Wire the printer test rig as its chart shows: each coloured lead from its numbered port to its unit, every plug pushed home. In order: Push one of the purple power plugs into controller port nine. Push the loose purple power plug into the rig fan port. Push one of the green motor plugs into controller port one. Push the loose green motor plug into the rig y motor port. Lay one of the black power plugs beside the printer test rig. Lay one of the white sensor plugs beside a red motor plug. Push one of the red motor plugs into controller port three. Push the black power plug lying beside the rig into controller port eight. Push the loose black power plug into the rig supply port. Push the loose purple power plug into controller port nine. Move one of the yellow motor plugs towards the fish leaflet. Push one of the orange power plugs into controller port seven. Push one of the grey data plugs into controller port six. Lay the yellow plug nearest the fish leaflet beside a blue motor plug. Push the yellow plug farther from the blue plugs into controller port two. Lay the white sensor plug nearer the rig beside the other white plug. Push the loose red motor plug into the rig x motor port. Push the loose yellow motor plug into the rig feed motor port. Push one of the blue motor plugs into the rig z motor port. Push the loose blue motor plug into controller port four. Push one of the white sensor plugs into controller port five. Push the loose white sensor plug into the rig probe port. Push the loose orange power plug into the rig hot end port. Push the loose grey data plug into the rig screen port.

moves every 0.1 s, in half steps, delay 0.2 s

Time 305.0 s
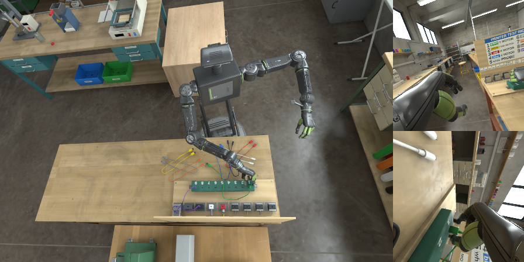C563 R533853326504558419600497502021t514522624i515572625m506544567r490542559l478541553e441826401 L612816390466578448478547585034t515478624i524429625m506429625r490460566l479461559e621779511

R491420523511510496500m500500503r500500502l500500502
R484418509520520492500i500499500m500500502r500500502l500500503
R462432504527524489500r500500502l500500502
R438452503527524489500l500500502
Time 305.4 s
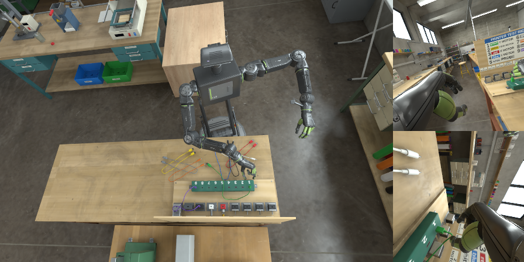C563 R532840332502561420600496499021t514522624i515572625m506543573r490541563l479540556e440824400 L612816391466578448478547585034t515478624i524429625m506429625r490460566l479461559e621779511

R422468504525524487500r500499501
R417478507526524485500
R414484509526524485500l501500500
R415484507524522484500
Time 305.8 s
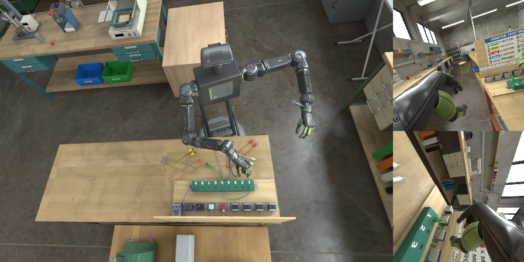C563 R521829333495575434597489480020t514522624i515572625m506543574r490541565l478539559e435822398 L612816390466578448478547585034t515478624i524429625m506429625r490460566l479461559e621779511

R415484507522522482500
R415484507523522480500
R415484507523522480500
R415484507521522478500
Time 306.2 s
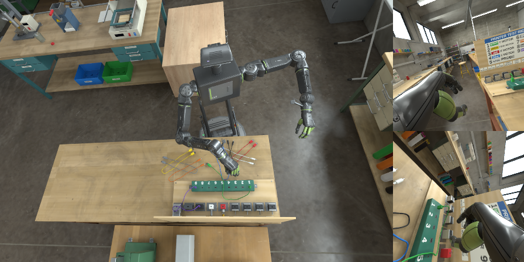C563 R501826335496587451590481460020t514522624i515572625m506543574r490540566l479539559e421824401 L612816390466578448478547585034t515478624i524429625m506429625r490460566l479461559e621779511

R413484506519522477500
R412486508517520477500
R412486508517520475500
R412486508516520473500
